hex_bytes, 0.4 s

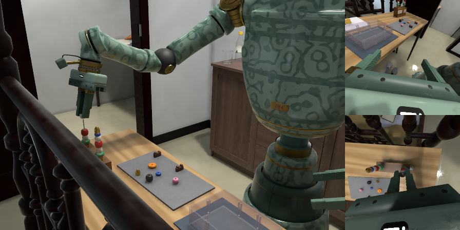R -265 319 838, -19 95 -24, -80 -1 60, 16. L 335 422 598, -84 37 39, 43 2 90, 110. Base. Camera 497, 0 36 93, 100 1 0

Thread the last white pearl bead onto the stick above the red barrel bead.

79880094780980C818FF3800800800800800800000800800800
